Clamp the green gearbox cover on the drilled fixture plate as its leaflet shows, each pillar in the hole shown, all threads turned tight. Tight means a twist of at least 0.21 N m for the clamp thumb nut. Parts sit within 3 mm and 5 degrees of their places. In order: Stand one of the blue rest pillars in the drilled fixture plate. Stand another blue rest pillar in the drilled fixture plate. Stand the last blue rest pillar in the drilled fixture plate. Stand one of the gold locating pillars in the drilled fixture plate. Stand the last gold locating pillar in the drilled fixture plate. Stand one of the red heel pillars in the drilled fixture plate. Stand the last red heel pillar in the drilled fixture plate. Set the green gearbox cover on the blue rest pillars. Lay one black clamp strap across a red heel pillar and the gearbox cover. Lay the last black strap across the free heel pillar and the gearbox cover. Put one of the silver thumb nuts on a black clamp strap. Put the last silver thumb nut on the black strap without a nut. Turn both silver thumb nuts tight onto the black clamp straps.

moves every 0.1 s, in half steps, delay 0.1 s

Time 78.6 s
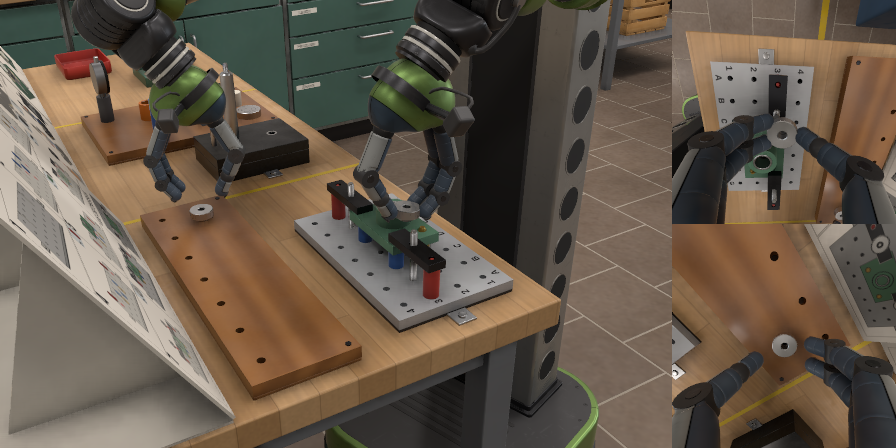C529 R449605458500600499400500502040t500471646i512528647m488528647e479534530 L513594420497600498410496456021t500519645i512482647m488482646e588540495

L509504499502500496500
hold
hold
hold
R503506501 L500502500501500497500
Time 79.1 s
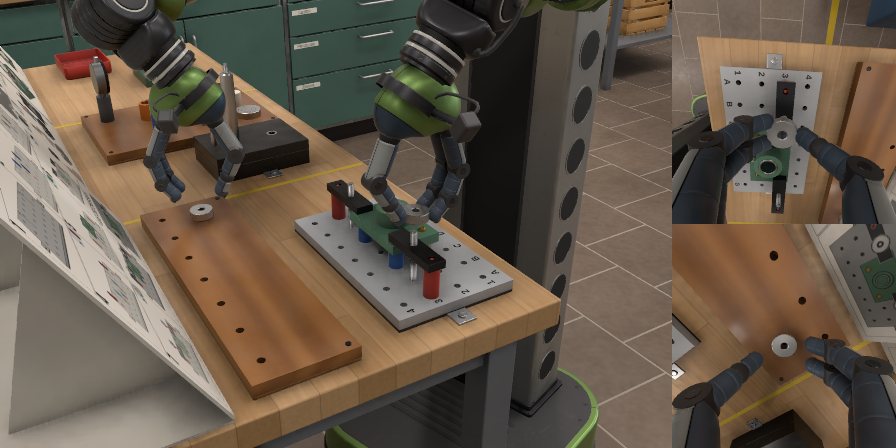C529 R449604458500600499400500503040t500471646i512528647m488528647e479533530 L515594419500600500410500456021t500519645i512482647m488482646e586540493

R503516501 L498504501
R503528501502500499500 L498510501501500494500
R501536502 L498516501
R502536503 L498520501
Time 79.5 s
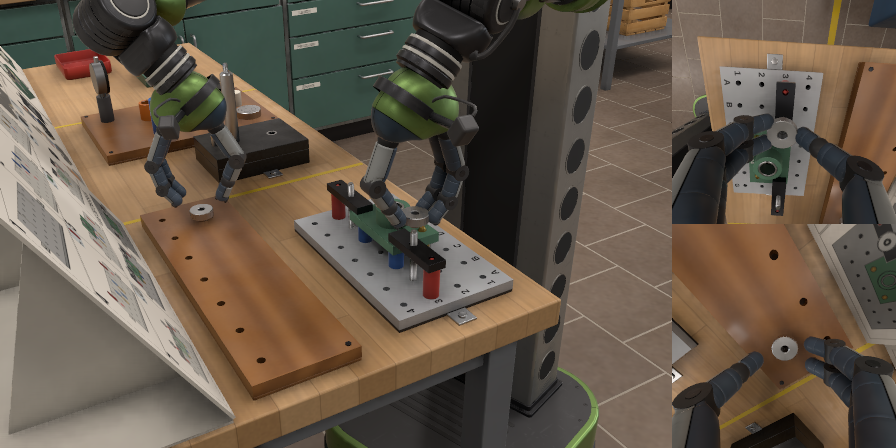C529 R450607458500600500400500503040t500471646i512528647m488528647e478533529 L514595419501600500410501456021t500519645i512482647m488482646e586541492

R502528503 L501522502
R501516502 L502518503
L502514503500502500500
L501506502500514500500
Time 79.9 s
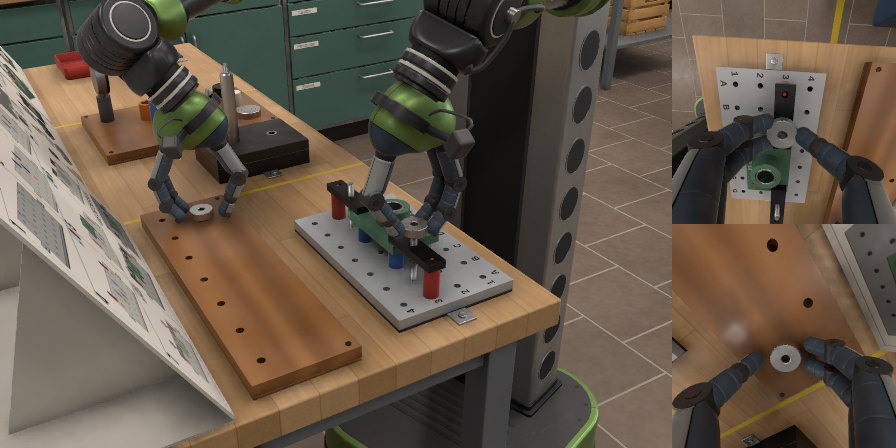C529 R450612458500600500400500503040t500471646i512528647m488528647e477532528 L514599419502600501410503456021t500519645i512482647m488482646e585541492

L501502502500530500500
L501500502500552500500
L501500502500570500500
Ri500500499m500500499 L501498502500582500500
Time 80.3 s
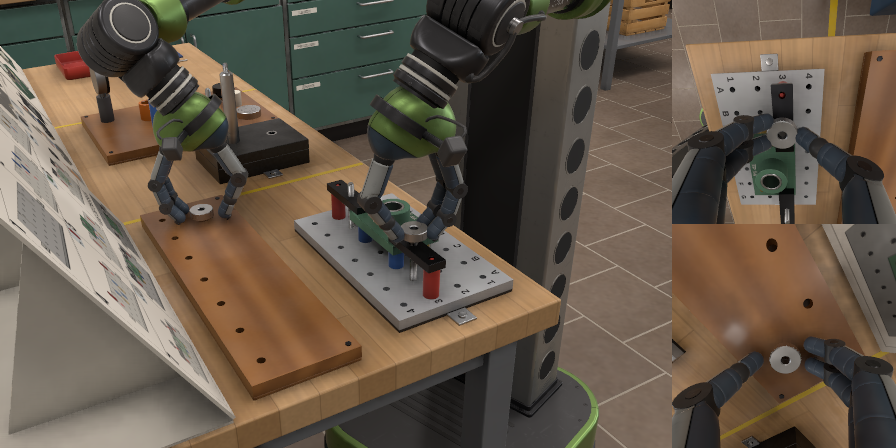C529 R450612458500600500400500503040t500471646i512528647m488528647e477532528 L514600419503600500405503469021t500519645i512482647m488482646e584541491

L501498502500586500500
L501498502500588500500
L501500502501588502500
Ri500500501 L501498502503588501500
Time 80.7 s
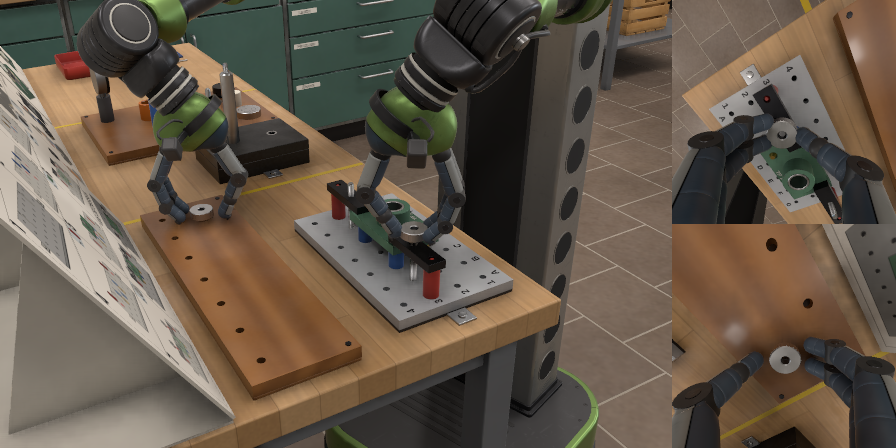C529 R450613458500600500400500503040t500471646i512528646m488528646e477532528 L514600419503600499402503517021t500519645i512482647m488482646e581541487

L503498501502588499500
Rm500500501 L503498501502586499500
L503498501502584499500
L500498500502572499500
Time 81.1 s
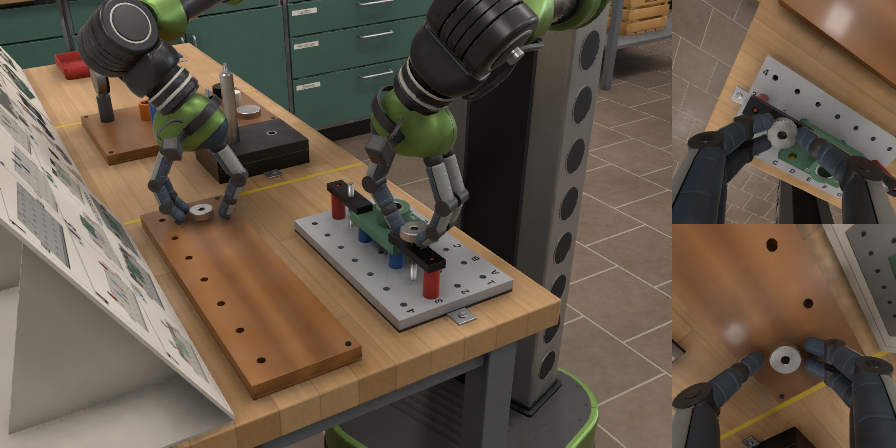C529 R450612458500600500400500503040t500471646i512528647m488528646e477532528 L514600419502600498423503563021t500519645i512482647m488482646e576541481

L500498500500558500500
L500498500500536500500
hold
hold
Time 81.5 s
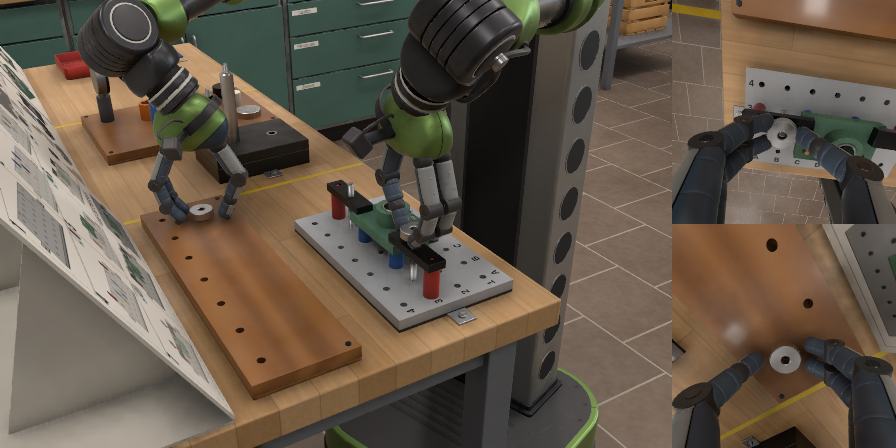C529 R450612458500600500400500503040t500471646i512528647m488528647e477532528 L514600420501600498450502587021t500519645i512482647m488482646e573540476

Ri500500499
hold
hold
Rt500505500i500496500m500494500 Lt500494498i500505498m500505498
Lt500499500i500501500m500501500
